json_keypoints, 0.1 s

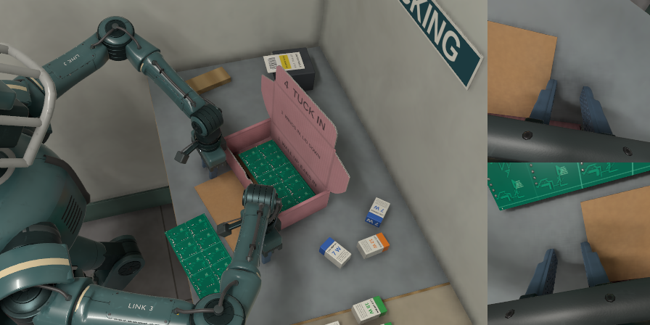R 494 -172 764, 0 -8 -100, -11 99 -8, 33. L 465 109 764, -2 6 -100, -11 99 6, 32. Base. Camera 257 -652 1821, 23 56 -80, 92 -39 -1
{"right": {"points": [493.4, -162.8, 883.7, 496.4, -198.4, 766.2, 490.8, -146.0, 762.0]}, "left": {"points": [466.7, 101.7, 883.5, 461.7, 134.9, 765.3, 467.5, 83.2, 762.1]}, "base": [0.0, 0.0, 0.000]}

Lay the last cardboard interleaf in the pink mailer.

{"right": {"points": [489.7, -160.9, 891.9, 492.8, -195.9, 773.9, 486.7, -141.3, 770.4]}, "left": {"points": [462.8, 97.6, 891.6, 458.1, 130.2, 773.0, 463.8, 76.1, 770.4]}, "base": [0.1, 0.0, 0.000]}
